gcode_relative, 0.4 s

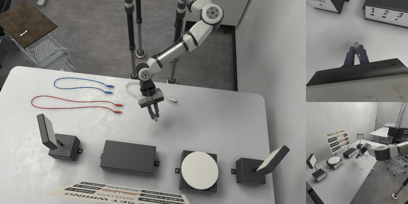R 809 87 86, 50 29 -81, 48 -88 -1, 16. Base. Camera 1246 122 1089, -45 -5 -89, -13 99 1

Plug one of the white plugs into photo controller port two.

G91 G1 X41.0 Y-30.2 Z-8.5 A-0.2 B-0.2 C-20.4 S7.7
